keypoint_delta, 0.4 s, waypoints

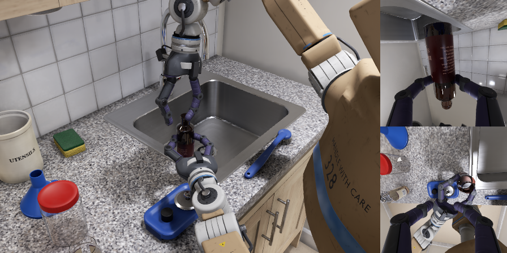R -21 424 654, -9 98 -20, 75 19 63, 39, tips 0 -28 146, 0 27 147. L -7 518 700, -23 2 97, -97 -6 -22, 36, tips 0 27 145, 0 -26 146. Camera 832, 0 57 82, 100 -1 0

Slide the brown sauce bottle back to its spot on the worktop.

R514499533476493506493492451t500500500i500500500 L499499499515502504487501498t500469487i500545473
